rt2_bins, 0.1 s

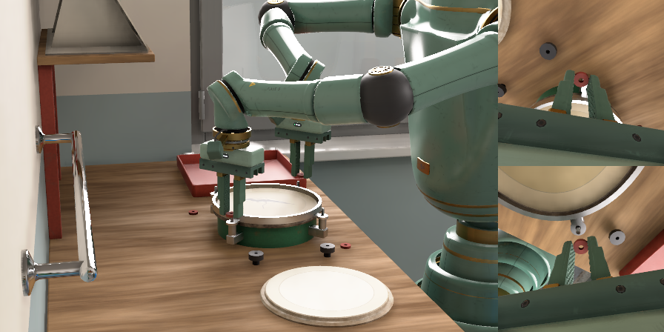R 388 -102 90, 0 0 -100, 71 -71 0, 19. L 588 119 93, 1 0 -100, 71 -71 1, 19. Base. Camera 877 1514 583, -22 -94 -28, -97 22 0

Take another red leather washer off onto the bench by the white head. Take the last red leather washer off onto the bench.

0 123 123 127 128 128 128 223 132 144 128 128 128 128 225 128 128 128
